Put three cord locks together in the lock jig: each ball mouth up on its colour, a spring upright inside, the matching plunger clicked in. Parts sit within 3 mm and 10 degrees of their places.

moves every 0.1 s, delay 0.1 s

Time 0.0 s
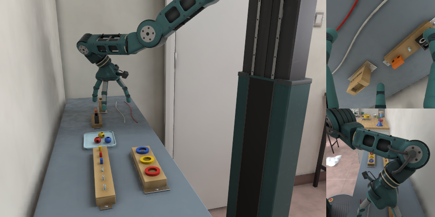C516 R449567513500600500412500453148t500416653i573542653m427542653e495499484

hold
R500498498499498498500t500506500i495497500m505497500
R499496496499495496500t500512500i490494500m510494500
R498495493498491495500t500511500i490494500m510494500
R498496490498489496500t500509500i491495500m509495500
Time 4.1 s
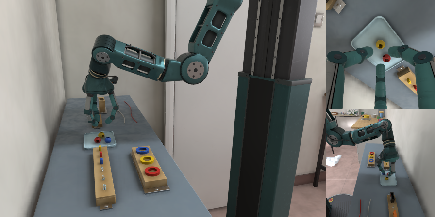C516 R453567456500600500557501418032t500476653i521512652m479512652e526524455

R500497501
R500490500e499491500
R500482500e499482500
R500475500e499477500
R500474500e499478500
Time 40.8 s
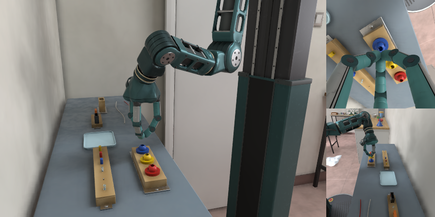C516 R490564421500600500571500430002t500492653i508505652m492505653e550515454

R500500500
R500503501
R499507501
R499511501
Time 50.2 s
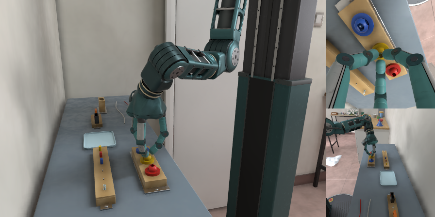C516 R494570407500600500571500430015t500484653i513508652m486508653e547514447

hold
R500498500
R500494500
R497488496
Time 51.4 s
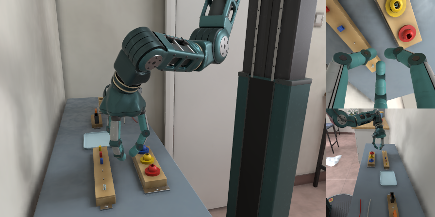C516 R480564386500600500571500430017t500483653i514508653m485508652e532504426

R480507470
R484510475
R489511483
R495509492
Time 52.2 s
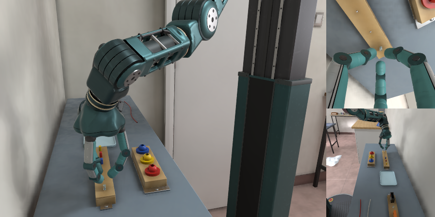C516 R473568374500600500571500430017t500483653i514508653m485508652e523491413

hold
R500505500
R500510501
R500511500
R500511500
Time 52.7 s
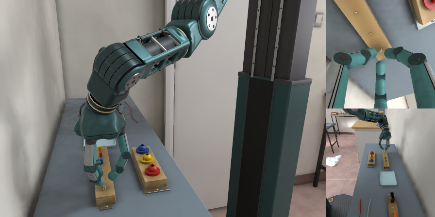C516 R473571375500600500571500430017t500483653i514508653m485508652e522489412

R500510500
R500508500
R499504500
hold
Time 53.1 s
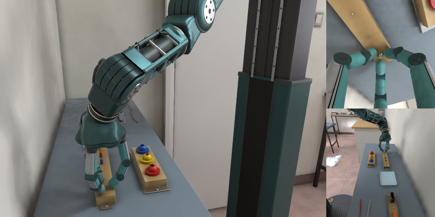C516 R473575375500600500571500430017t500483653i514508653m485508652e520485409

R500500500
hold
hold
Rt500503500i497498500m502499500
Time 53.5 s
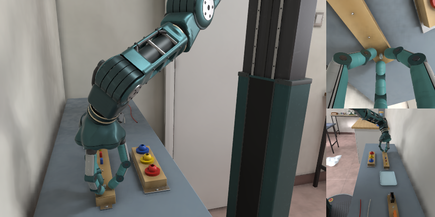C516 R473575374500600500571500430017t500483653i514508653m485508652e519485408

Rt500506500i495497500m504497500
hold
Rt500506500i495497500m505497500
Rt500506500i495497500m505497500
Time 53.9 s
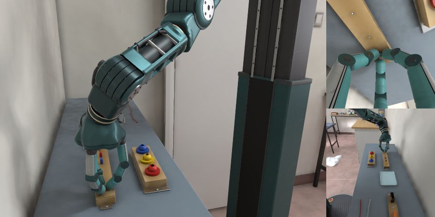C516 R473575374500600500571500430006t500489653i509505653m489506653e519485408

Rt500506500i495497500m505497500
Rt500502498i497498498m502499498
Rt500505496i493496495m507496495
R500500500
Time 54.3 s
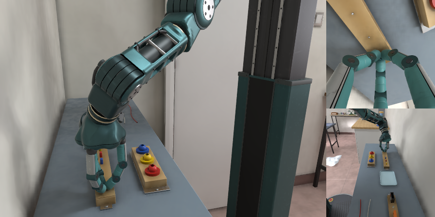C516 R473575375500600500571500430002t500491653i508504653m491505653e519485408

R500496500
R500490500t500504498i495497497m506497497
R503482502
R509476506
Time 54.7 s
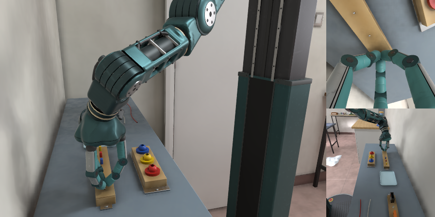C516 R473572375500600500571500430001t500492652i507504652m491505652e521488411

R520477514
R529481520
R535488524
R536494525
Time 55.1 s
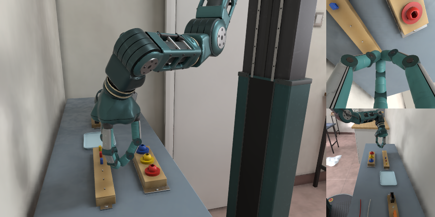C516 R484563382500600499571500430001t500492652i507504652m491505652e534503425

R535499524
R531502521
R522505515
R514507510
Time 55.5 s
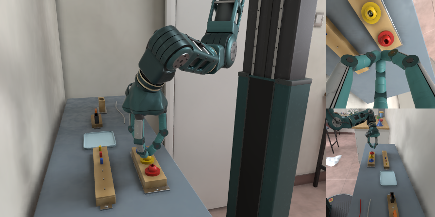C516 R497563391500600500571500430001t500492652i507504652m491505652e543510435

R507505505
R502502501
hold
hold
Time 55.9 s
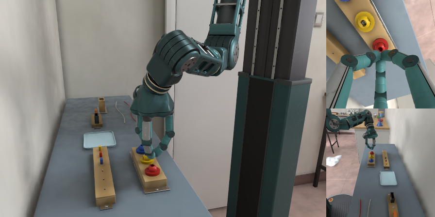C516 R498565392500600500571500430001t500492652i507504652m491505652e544511437

R500505500
R501510501
R501512501
R500511500
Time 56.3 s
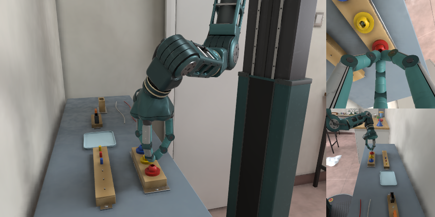C516 R499568392500600500571500430001t500492652i507504652m491505652e544511437

R500509499
R500506499
hold
hold
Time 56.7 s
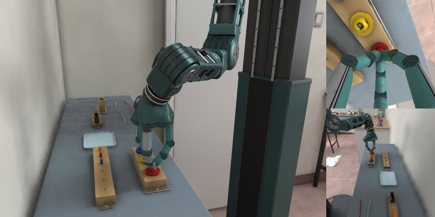C516 R499571392500600500571500430001t500492652i507504652m491505652e544511437

R500500501
hold
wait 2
Rt500502499i497499498m503498498
Rt500499500i499500500m501500500
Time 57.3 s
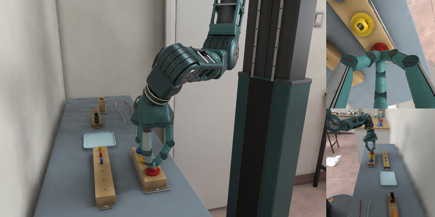C516 R498571392500600500571500430002t500492652i507504652m491505652e544511437

Ri501500500m499500500
Rt500499500i501501500m499501500
Rt500498500i502501500m498501500
Rt500497500i503501500m497502500
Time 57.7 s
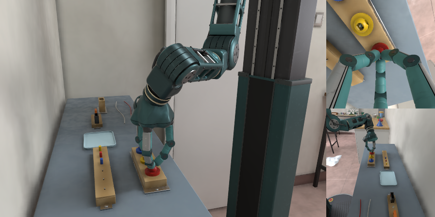C516 R499571392500600500571500430005t500490652i509505653m490506653e544511437

Rt500494500i506503500m495503500
Rm497502500
Rt500496500
hold
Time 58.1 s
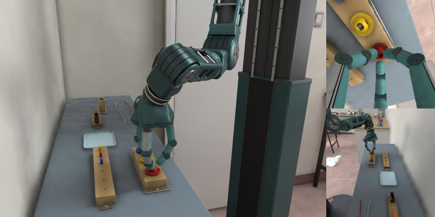C516 R498571392500600500571500430016t500484652i514508653m486508653e544511437

R500498499
R500494499
R498488495
R496484489
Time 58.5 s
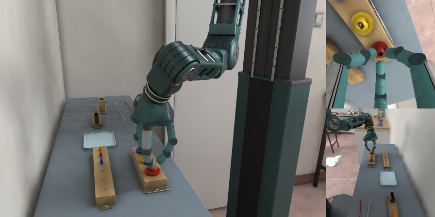C516 R498568391500600500571500430017t500483652i515508653m486508653e544511436

R496484486
R497489487
R497494491
hold
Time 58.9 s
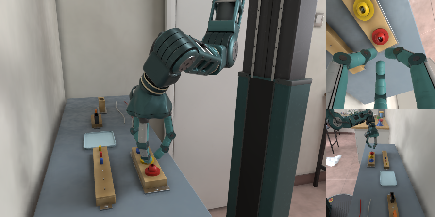C516 R497563386500600500571500430017t500483652i515508653m486508653e542509431

R500499500
hold
hold
R494499503
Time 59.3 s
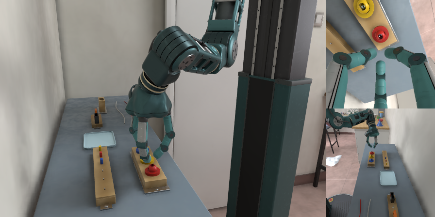C516 R497563386500600500571500430017t500483652i515508653m486508653e542509431

R487498507
R478498512
R471499516
R468501518
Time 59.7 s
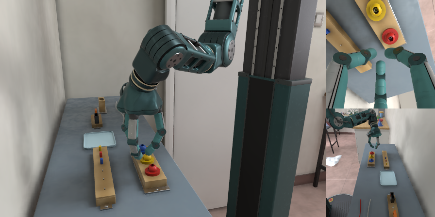C516 R488562390500600500571500430017t500483652i515508653m486508653e538508432

R467502518
R468503518
R468504518
R469506517
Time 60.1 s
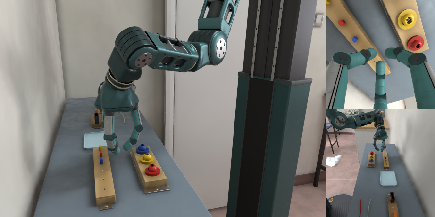C516 R475564398501600500571499430017t500483652i515508653m486508653e532507434

R470508516
R478511512
R487511507
hold
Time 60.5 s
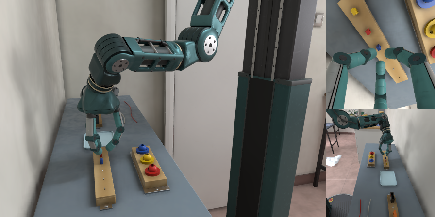C516 R465568403501600500571499430017t500483652i515508653m486508653e527505434

R499502501
hold
hold
R501504500
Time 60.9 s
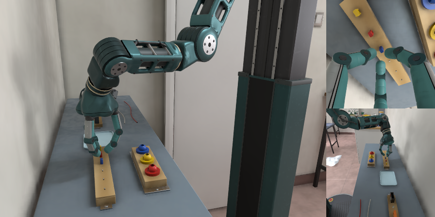C516 R465568404500600500571500430017t500483652i515508653m486508653e527505434

R501509500
R501512500
R500511499
R500509499
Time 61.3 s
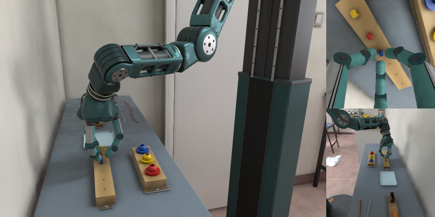C516 R465572404500600500571500430017t500483652i515508653m486508653e527505434

R500508500
hold
hold
hold
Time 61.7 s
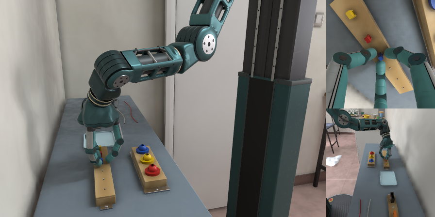C516 R465575404500600500571500430017t500483652i515508653m486508653e527505434

R500500500
Rt500503500i497498500m503498500
Rt500505500i495497500m505497500
Rt500505500
Rt500505500i495497500m505497500
Rt500505500i495497500m505497500
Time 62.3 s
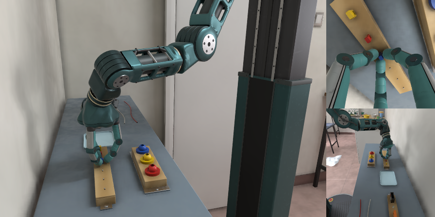C516 R465575404500600500571500430008t500488653i511506653m490506653e527505434

Rt500502499i497498498m503498498
Rt500504497i493496495m508496495
Rt500506496i491495493m509495493
R500500500m508495495
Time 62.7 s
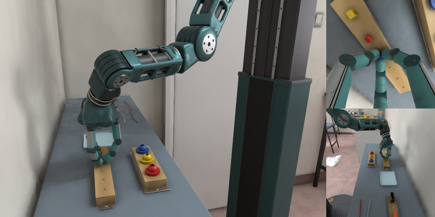C516 R465575404500600500571500430006t500489653i510506653m491505653e527505434

R500496500i491495495
R501490501
R504482503501500499500
R508477506501500497500
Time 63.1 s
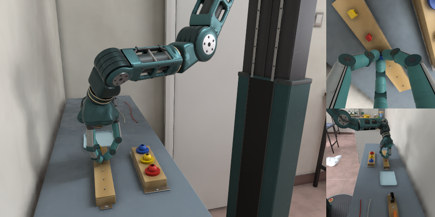C516 R465572404500600500571500430005t500489652i510506652m492505652e527505435

R517477512501500495500
R526482518502500495500
R532489523502499495500
R534494524502499495500
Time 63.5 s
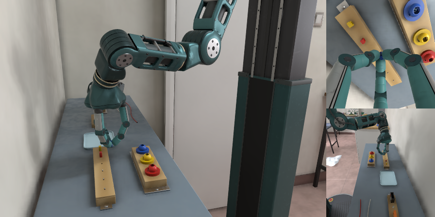C516 R474563409506600502571497430005t500490652i510506652m492505652e534510440

R532498523501500495500
R529501520501500495500
R521504515502500495500
R514505510502500495500
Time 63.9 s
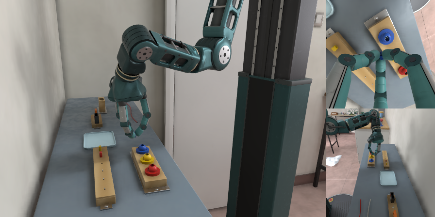C516 R487563419513599504572493431005t500490652i510506653m492505652e542513448

R506504504
R502502501m507497496
hold
hold
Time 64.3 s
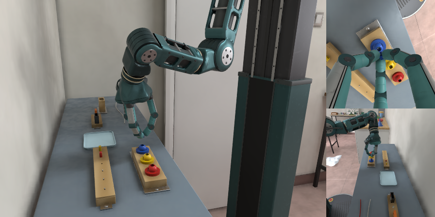C516 R490564420516599505571492430005t500490652i510506653m492505652e543514448

R500507500500499499500i491494495m507497497
R499513500i491494495m507498497
R499513500i491494495m507498497
R499509499i491494495m507497497
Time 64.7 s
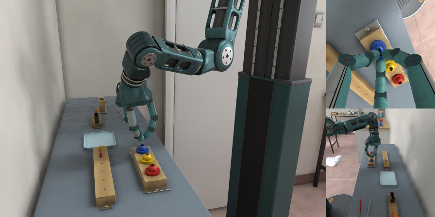C516 R490567421517598505572491431005t500490652i510506653m492505652e542513448

R500506499500500501500t500503499i493495496m505499498
R500504500m505499498
R500503500i492495496m505499498
R499502500m505499497
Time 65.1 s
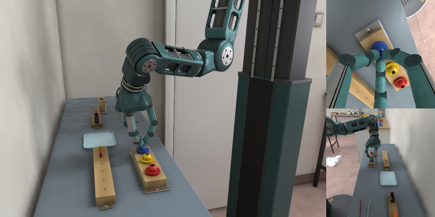C516 R489570420516599505572492431005t500489652i510506653m492505652e543514448

R499502500499500504500m505499497
R501501501498500507500m505499498
R503501501497500509500m505499498
R503501501497500509500m505499498
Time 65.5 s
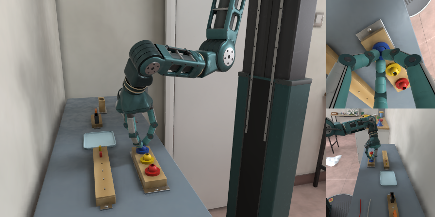C516 R489570420511599504572494431005t500489652i510506653m491505652e545514450

R503500501498500506500m505499498
R501500500499500503500m505499498
Rm505499498
Rm506499498
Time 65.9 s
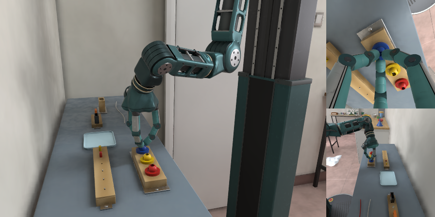C516 R490571421502600501573499431005t500489652i510506653m491505653e549515453

Rm506499498
Rm506499497
Rm506499497
Rm506499497
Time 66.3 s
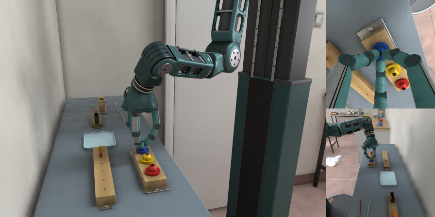C516 R490571420502600501573499431005t500489653i509505652m491505653e549515453

Ri493496496m506499497
Rm506499497
Rm505499497
Ri494496496m505499497
